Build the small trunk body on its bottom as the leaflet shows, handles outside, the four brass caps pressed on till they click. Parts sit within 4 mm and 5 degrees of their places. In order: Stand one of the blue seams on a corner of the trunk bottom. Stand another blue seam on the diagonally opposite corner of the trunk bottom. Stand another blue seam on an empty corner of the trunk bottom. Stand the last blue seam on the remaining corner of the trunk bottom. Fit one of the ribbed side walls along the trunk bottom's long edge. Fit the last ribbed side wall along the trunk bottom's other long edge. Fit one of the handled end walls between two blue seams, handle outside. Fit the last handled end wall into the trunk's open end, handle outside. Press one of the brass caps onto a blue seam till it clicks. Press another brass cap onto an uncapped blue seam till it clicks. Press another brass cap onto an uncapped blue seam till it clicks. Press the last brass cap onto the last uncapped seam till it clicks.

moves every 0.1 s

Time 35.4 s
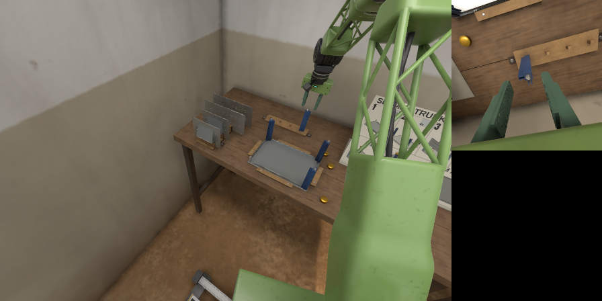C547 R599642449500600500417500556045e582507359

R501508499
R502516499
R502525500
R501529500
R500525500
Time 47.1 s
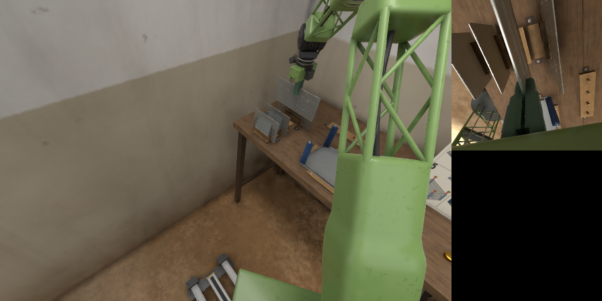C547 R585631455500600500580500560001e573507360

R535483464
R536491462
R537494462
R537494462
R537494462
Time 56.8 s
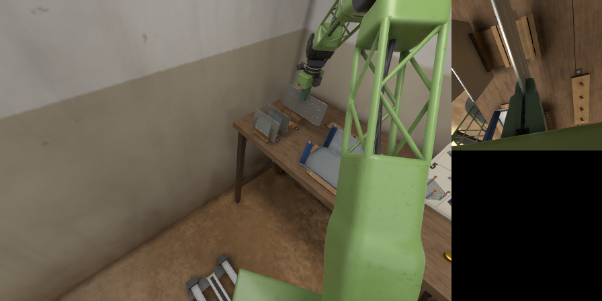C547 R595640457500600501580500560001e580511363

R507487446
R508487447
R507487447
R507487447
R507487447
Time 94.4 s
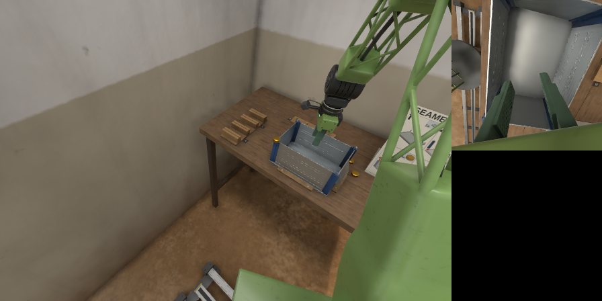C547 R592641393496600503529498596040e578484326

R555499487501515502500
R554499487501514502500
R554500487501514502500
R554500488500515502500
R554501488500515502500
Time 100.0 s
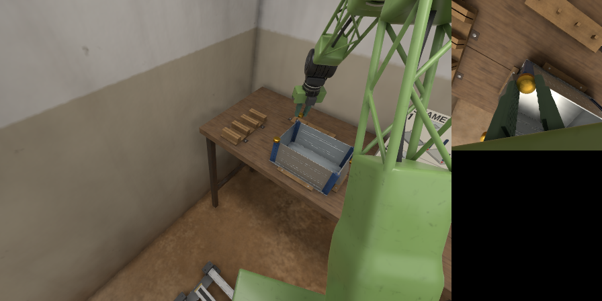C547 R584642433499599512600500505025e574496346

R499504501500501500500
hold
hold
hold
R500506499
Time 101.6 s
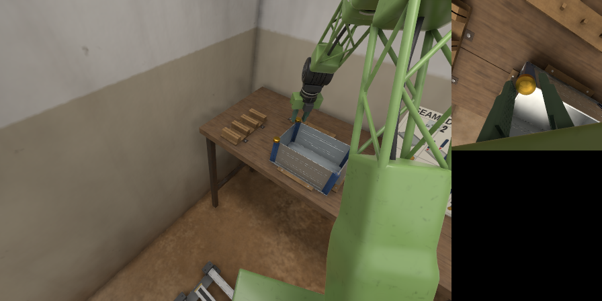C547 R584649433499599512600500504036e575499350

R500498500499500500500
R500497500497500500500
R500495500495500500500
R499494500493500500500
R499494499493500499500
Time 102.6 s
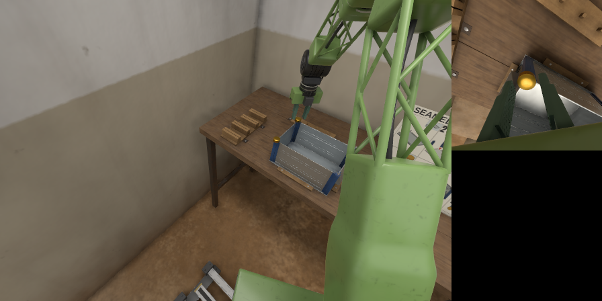C547 R584646433500600500600500504036e574500352

hold
R500500500500500500464
hold
hold
hold
hold
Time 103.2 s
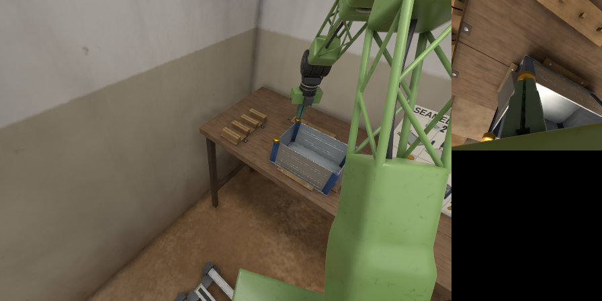C547 R584646433500600500600500504002e574500352

hold
R500502500
R500506500
R500511500
R500513500
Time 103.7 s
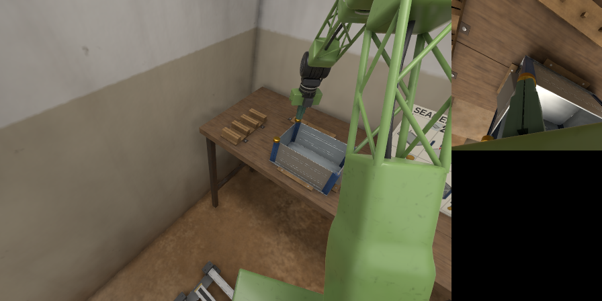C547 R584648433500600500600500504000e574501353

R500514500
R500517500
R500519500
hold
R500517500
R500513500
R500506500
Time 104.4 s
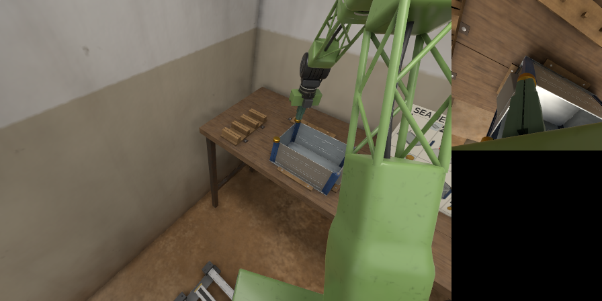C547 R584648433500600500600500504000e574501353

R500498500
R500492500
R500489500
R500493500
R500498500
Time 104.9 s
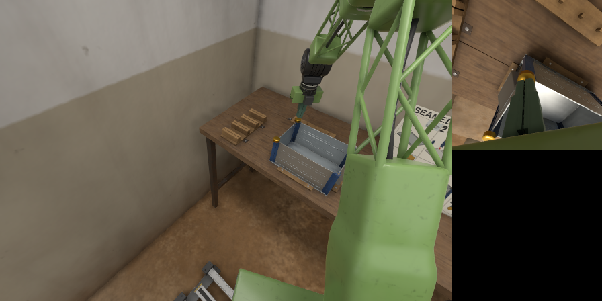C547 R584645433500600500600500504000e574500351

hold
hold
R501494499500501500540
R504488498500504500500
R515488492500513500500
R526494486500523500500
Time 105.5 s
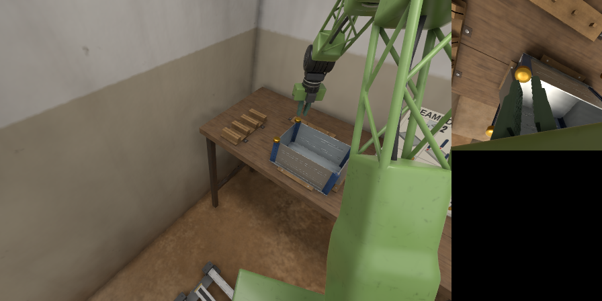C547 R587641431500600500600500496023e575498348

R535502480500531500500
R538508478500534500500
R540511478500535500500
R540511478500536500500
R539511478500536500500
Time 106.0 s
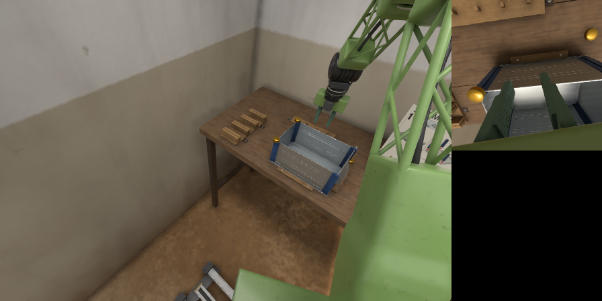C547 R607644420500600500578500438040e587496344

R539512478500536500500
R539511478500535500500
R540511477499535500500
R540512478499536500500
R539513478500535499500
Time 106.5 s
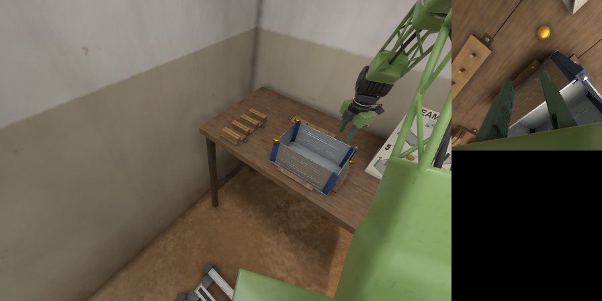C547 R628651408499600500523500403040e601498341

R536519479500532499500
R531527483500528500500
R521531489500519500500
R511528494500510500500
R504521498
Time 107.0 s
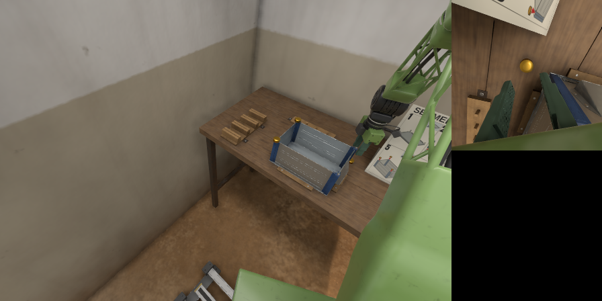C547 R642662401500600500481500402040e613504344

R502514500500501499500
R499506499
hold
R500500500
hold
R500501500
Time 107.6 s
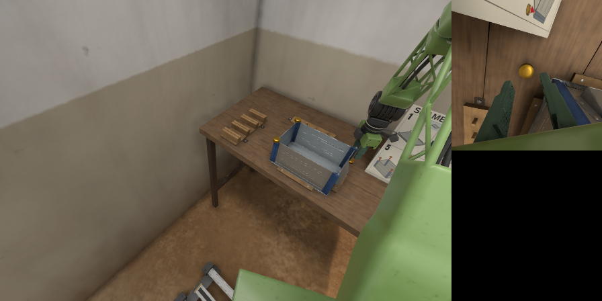C547 R642668400500600500479500402040e614506346

R500506500
R500514500
R500522500
R500526500
R500523500
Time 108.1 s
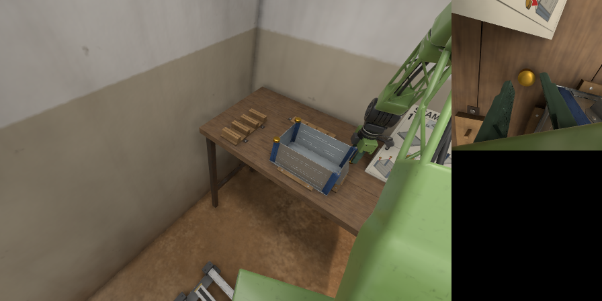C547 R642676401500600500479500402040e617511351

R500515500
R500506499
R500502500
hold
hold
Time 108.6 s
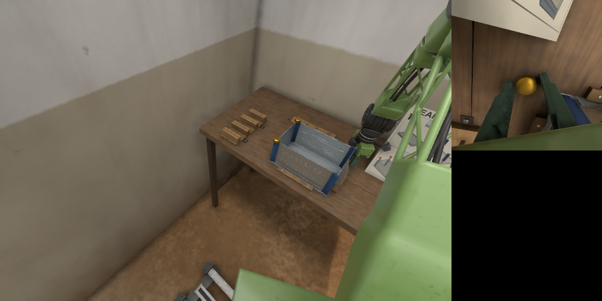C547 R642680400500600500479500402040e618514354

R500500500500500500460
hold
hold
hold
hold
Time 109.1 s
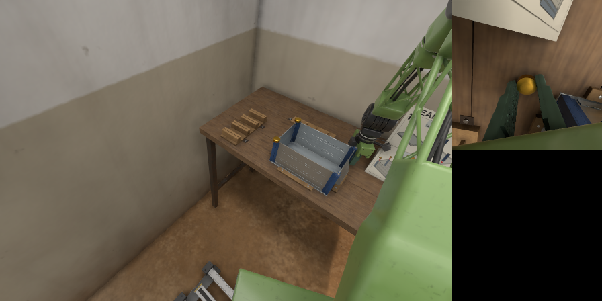C547 R642680400500600500479500402027e618514354

hold
R500498500
R500492500
R500484500
R500469500
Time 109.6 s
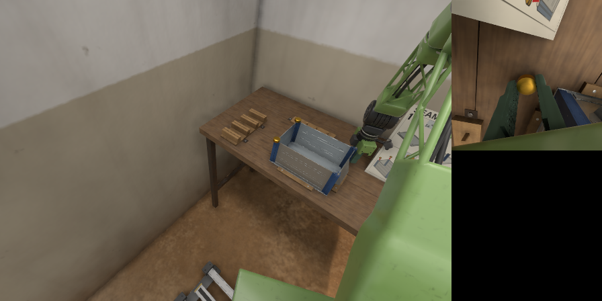C547 R642677400500600500479500402027e617512352

R500456500
R499448499
R497447498499498501500
R490450492499493501500
R481456484500488500500
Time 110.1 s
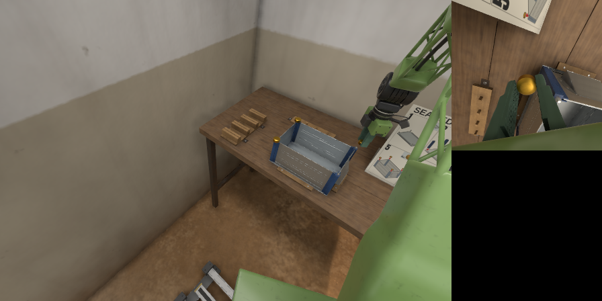C547 R639648398500600500486500401027e608496336

R476470480500485500500
R475484481500485500500
R483499487499489500500
R491505493499495500500
R498506498
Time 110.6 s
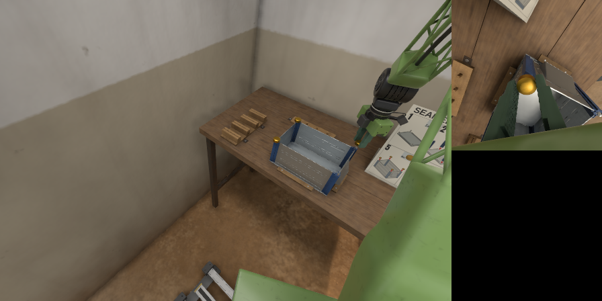C547 R630644391500600500505500400027e600489327

hold
R500500500
hold
R500501500
R500506500
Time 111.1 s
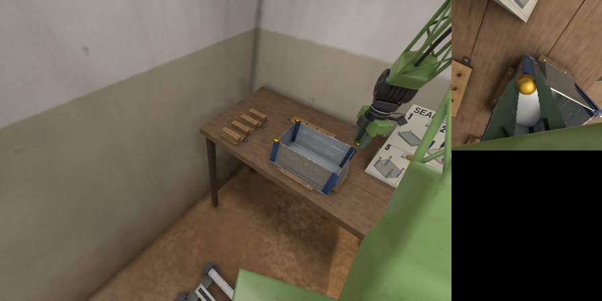C547 R630644391500600500504500400027e600489327

R500511500
R500513500
R500511500
hold
hold
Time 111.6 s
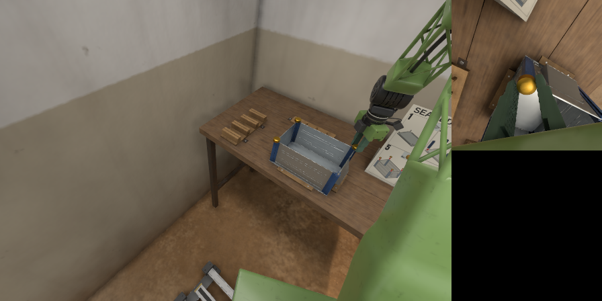C547 R630649391500600500504500400027e602491331

R500501500
hold
R500501500500500500510
R500501500500500500509
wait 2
R500499500
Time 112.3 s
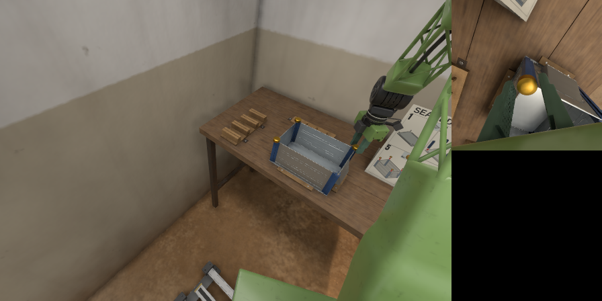C547 R630649391500600500504500400036e602492331

R500495500
R500492500
R500491500
R500493500
hold
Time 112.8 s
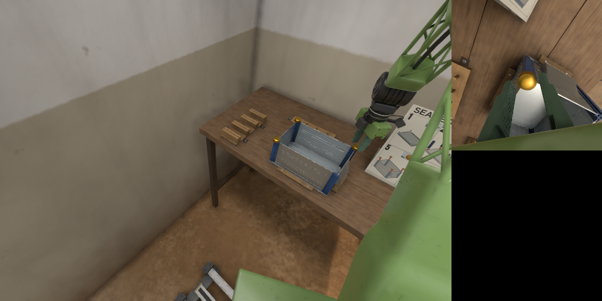C547 R630646391500600500504500400036e601490329

R500499500
hold
hold
R500500500500500500464
hold
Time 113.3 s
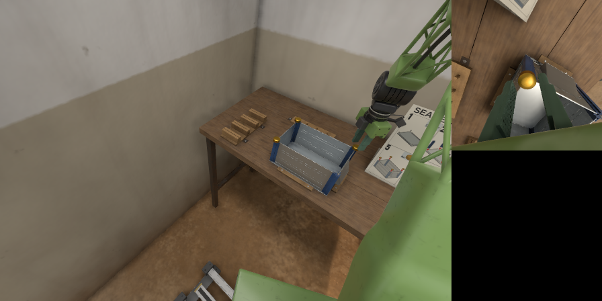C547 R630646391500600500504500400030e601490328

hold
hold
hold
hold
R500501500
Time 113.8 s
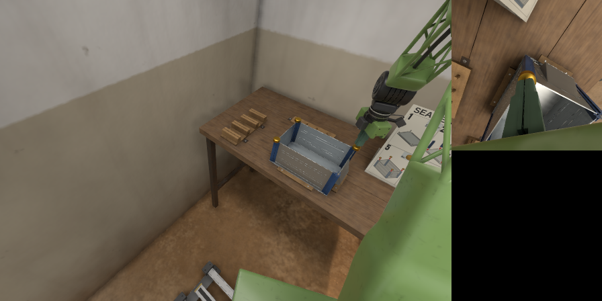C547 R630646391500600500504500400000e601490328

R500504500
R501508500
R501512500
R500513500
R499516499
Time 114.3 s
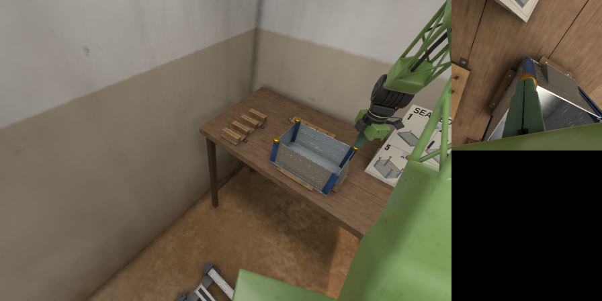C547 R631648391500600500504500400000e602491331

R500518499
R500519499
hold
R499515500
R499510500
R500502499
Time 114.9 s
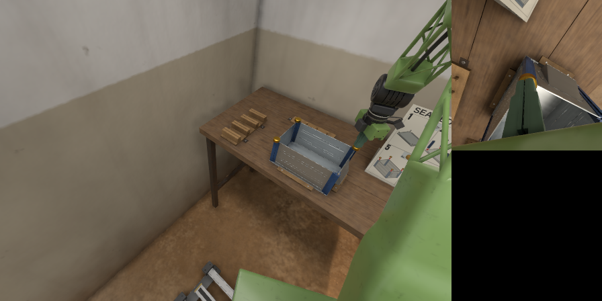C547 R631648391500600500504500400000e601491330

R500495499
R500491499
R499490500
R500495501
hold
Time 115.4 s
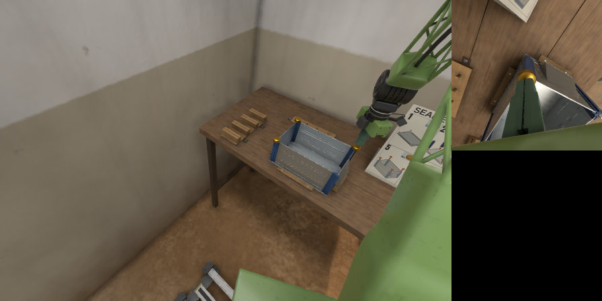C547 R631644391500600500504500400000e600489328

hold
hold
R500494498500500500540
R500488494500499500500
R499490480500495500500
R500499466500491500500
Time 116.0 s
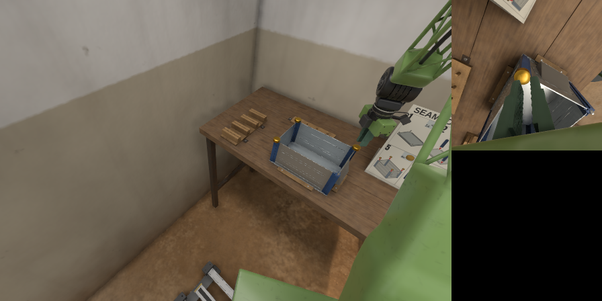C547 R631641387500600500508500400020e599487323

R500508456500489500500
R499514452500488500500
R499518451500488500500
R499520452500489501500
R499529460500491501500
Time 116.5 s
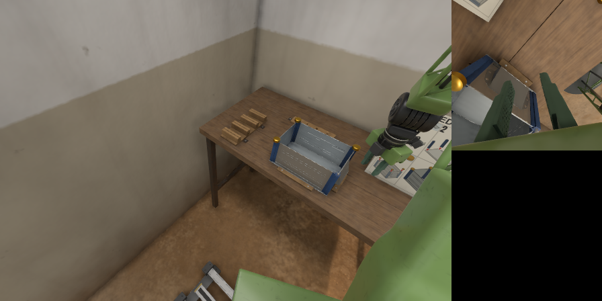C547 R631648365500600500527500404040e603483315

R500536469500492500500
R500537482
R500532492499498500500
R499524498
R500515500
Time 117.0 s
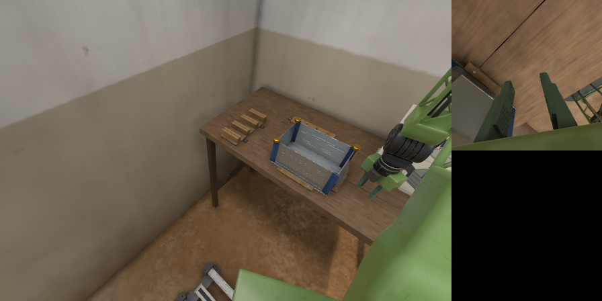C547 R630666353499600500536500407040e613492325

R500506500
hold
hold
hold
B500500496
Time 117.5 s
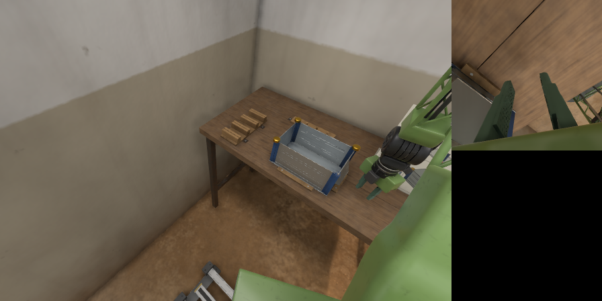C547 R630668353500600500536500407040e614493327

B500500483
B500500465
B500500450
B500500440
B500500436
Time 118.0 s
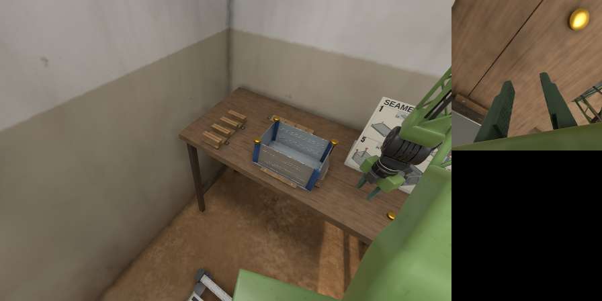C547 R630668353500600500536500407040e616493325

B500500439
B500500448
B500500462
B500500480
hold
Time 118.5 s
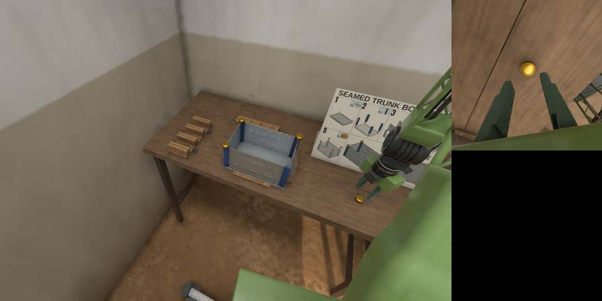C547 R630668353499600500536500407040e614493327

hold
hold
hold
R500501500
R501507499
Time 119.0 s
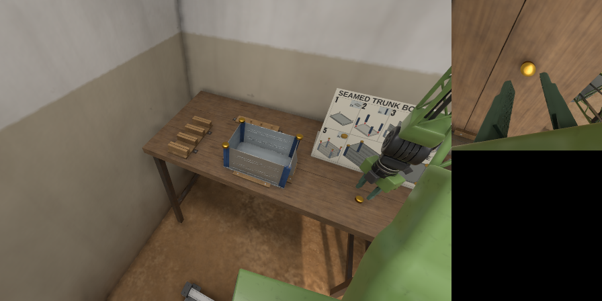C547 R630668353500600500536500407040e614493327

R502514499500501500500
R503522500
R502527499
R501523499
R500514499
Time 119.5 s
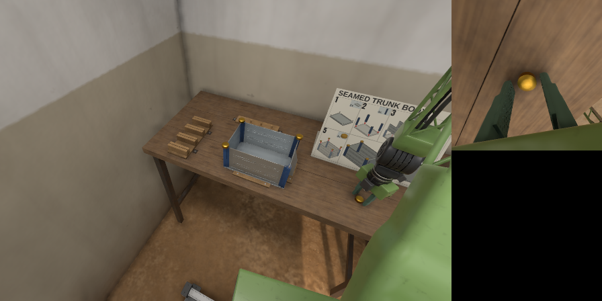C547 R631679352499600500535500406040e620501336

R499506500
hold
R500500500
hold
R500500500500500500460
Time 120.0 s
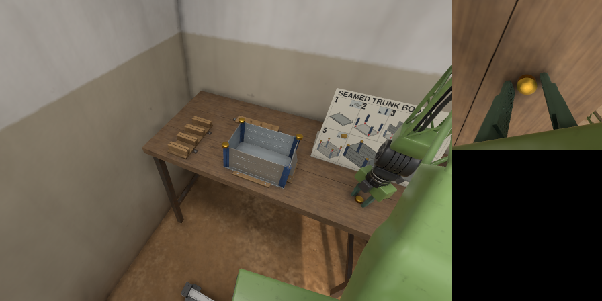C547 R631680353500600500535500406040e621503337

hold
hold
hold
hold
hold
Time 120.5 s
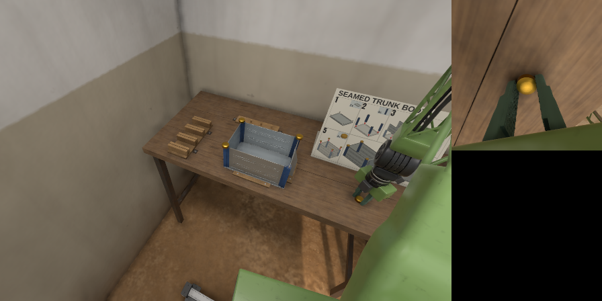C547 R631680353500600500535500406027e621503337

R500499500
R500493500
R497485501
R486475503
R473470506
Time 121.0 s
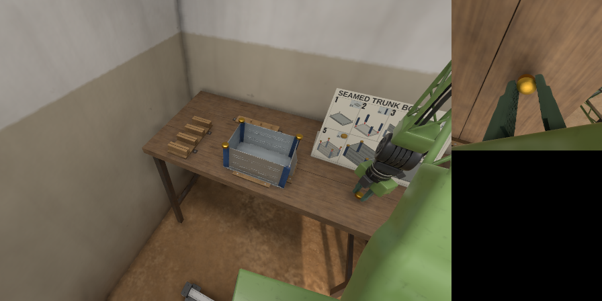C547 R627672353500600500535500406027e616498333

R460471508
R453476510
R450478511
R450478511
R449478510
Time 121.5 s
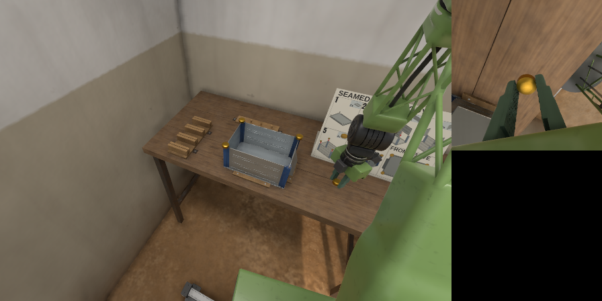C547 R602659359500600500535500406027e592487326

R449478510
R450478510
R450478511
R450478511
R451479511
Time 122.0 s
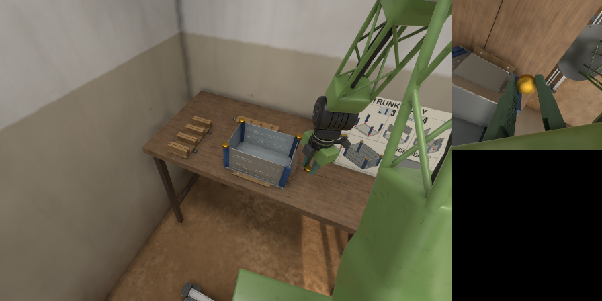C547 R577648363500600500535500406027e571479317

R458482510
R466487508
R478495505
R488503502
R496505501
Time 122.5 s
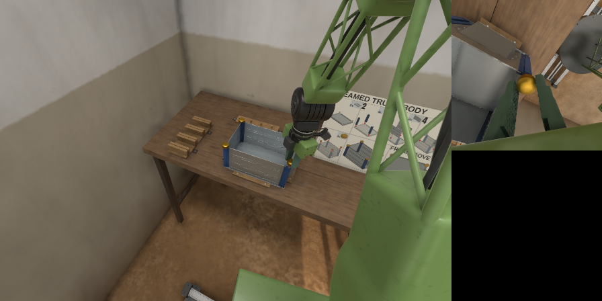C547 R562643367500600500535500406027e561477314

hold
hold
R501506500
R501512500
R500513501
